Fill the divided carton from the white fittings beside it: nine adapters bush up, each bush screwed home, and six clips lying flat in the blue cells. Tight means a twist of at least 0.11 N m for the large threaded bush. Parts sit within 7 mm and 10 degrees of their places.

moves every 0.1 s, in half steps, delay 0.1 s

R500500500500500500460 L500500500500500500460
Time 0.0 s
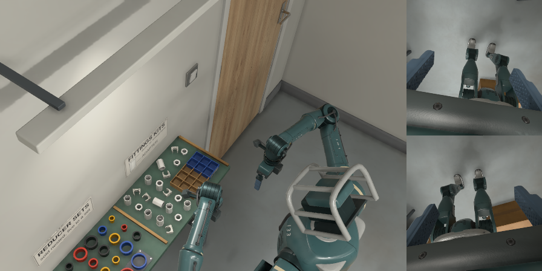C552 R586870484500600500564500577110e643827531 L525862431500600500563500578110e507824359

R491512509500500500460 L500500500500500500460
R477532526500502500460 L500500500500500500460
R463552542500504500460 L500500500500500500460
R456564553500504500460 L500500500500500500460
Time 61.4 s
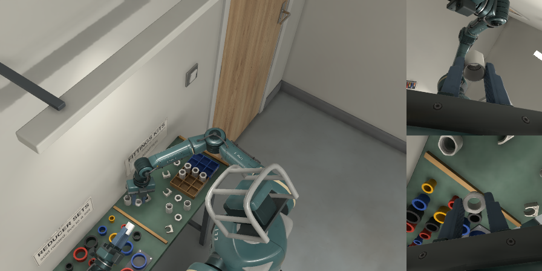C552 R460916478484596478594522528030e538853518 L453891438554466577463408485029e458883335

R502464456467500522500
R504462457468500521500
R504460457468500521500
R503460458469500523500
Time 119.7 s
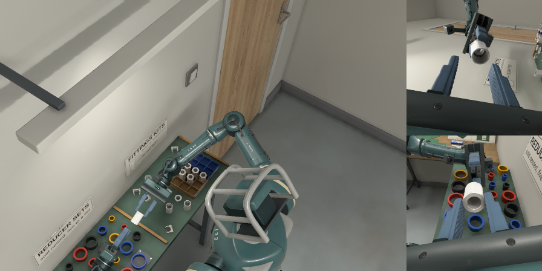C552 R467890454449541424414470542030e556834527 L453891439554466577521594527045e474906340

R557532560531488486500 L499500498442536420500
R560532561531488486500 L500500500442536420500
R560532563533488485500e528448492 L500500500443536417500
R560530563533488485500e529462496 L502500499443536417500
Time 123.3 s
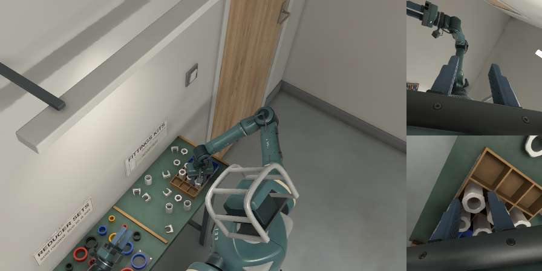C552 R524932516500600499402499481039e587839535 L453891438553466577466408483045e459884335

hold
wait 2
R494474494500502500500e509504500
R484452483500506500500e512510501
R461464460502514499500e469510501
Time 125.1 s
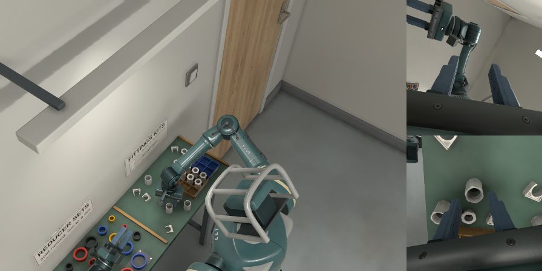C552 R492927485500600501402500520039e549841525 L453891438553466577466408483045e459884335

hold
R501516502
R501534502499502498500
R501544502
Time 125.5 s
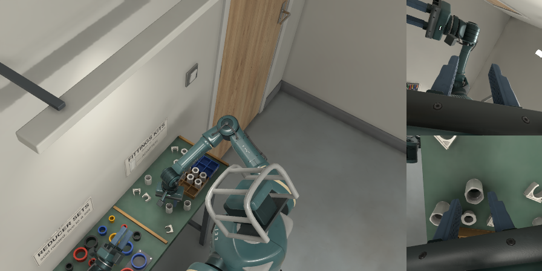C552 R493930485501600500402500521039e548844525 L453891438553466577466408483045e459884335

R499540503498500501486
R500522500
hold
hold
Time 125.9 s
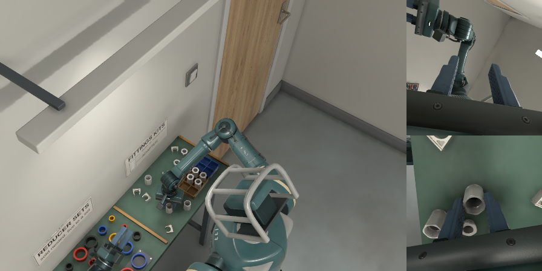C552 R493935485500600499402500521029e547847524 L453891438553466577466408483045e459884335

R500466500
R497432499498502501495
R490416489492502506500
R482416475483500511500
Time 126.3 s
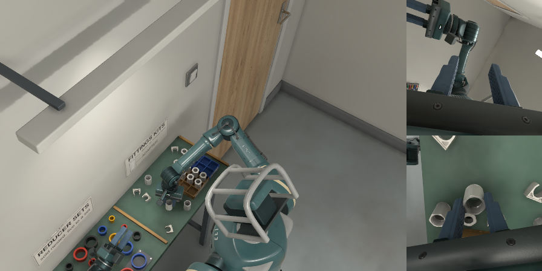C552 R492924484498600497402499522029e551841526 L453891438553466577466408483045e459884335

R473434467476498515500
R468458460472500519500
R465468460468500521500 L500500500
R467470459467500522500e519516510
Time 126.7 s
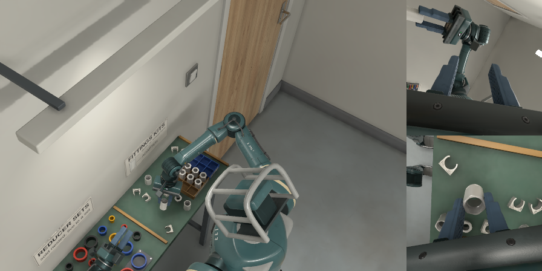C552 R485912476485596477403490522029e555842528 L453891438553466577466408483045e459884335

R466470457467500524500
R466468457469500523500
R467466459468500521500
R465466460468500521500
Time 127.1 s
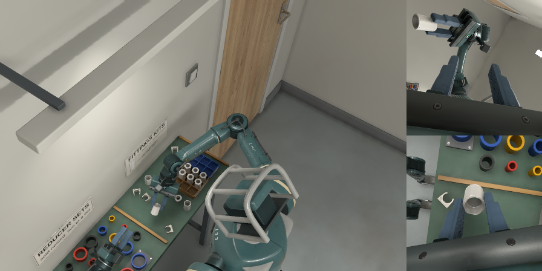C552 R478905467469584455406480526029e558846530 L453891438553466577466408483045e459884334

R465466460468500521500
R467464459468500521500
R468464460467502524500
R468464460467502524500
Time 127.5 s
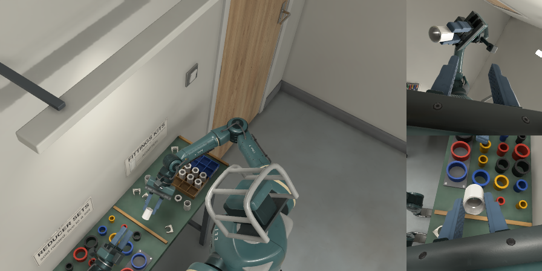C552 R470897458457564437410471533029e559854530 L453891438553466577466408483045e459884334

R468464460468500521500
R469464462468500521500
R473468467472500519500
R479474473477500517500
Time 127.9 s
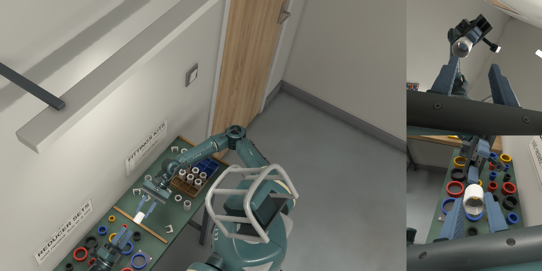C552 R464889450448541425415466540029e558865528 L453891438553466577466408483045e459884334

R489484483487500509500
hold
hold
R500500500
R498502496
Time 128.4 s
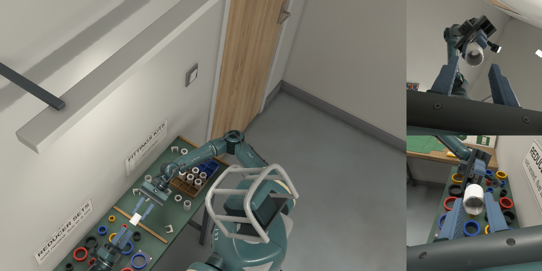C552 R462887448446534423417465542029e557868527 L453891438553466577466408483045e459884334

R489508483
R480514470
R474516464
R475514466 L500500500500500500480
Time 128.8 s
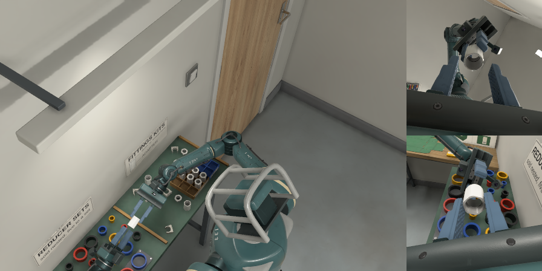C552 R459889443447534423416465542029e552869524 L453891438553466577466408483045e459884334

R485510481
hold
hold
hold
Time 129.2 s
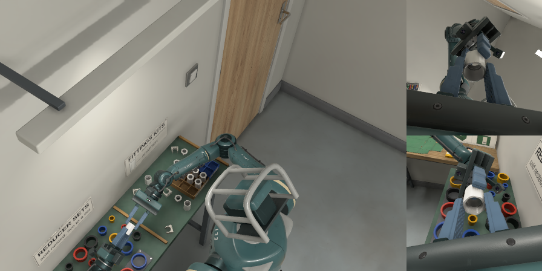C552 R456891440447534423416465542029e549869523 L453891438553466577466408483030e459884335

R501500502
L499500498500500500495
hold
hold
R501500502500500500512
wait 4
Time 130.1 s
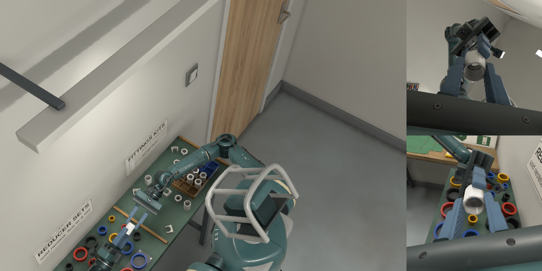C552 R457891440446534423417465542036e550869523 L453891438553466577466408483029e459884334

L500500500
hold
hold
R509496513
R526488536502498499500
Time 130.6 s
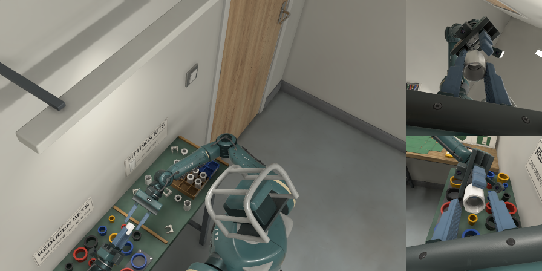C552 R457890441447534423416465542041e551869524 L453891438553466577466408483029e459884334

R538492550509494500500
R541510553521486498500
R539526545528480497500
R536534542530478498500
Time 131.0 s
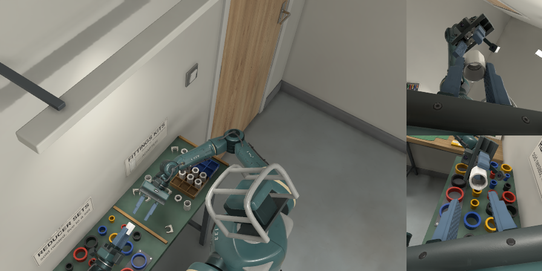C552 R466892452454545424413461529041e558866528 L453891438553466577466408483029e459884334

R536536542530478498500
R536534542531478495500
R536534542531478495500
R536536542532478497500
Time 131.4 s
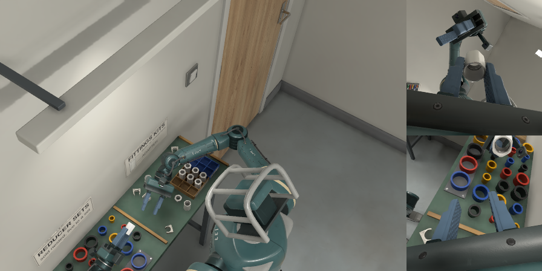C552 R474900461468564430409459505041e561862530 L453891438553466577466408483029e459884334

R536534542530480498500
R537534544529480496500
R535532545531478495500
R533534546532478497500
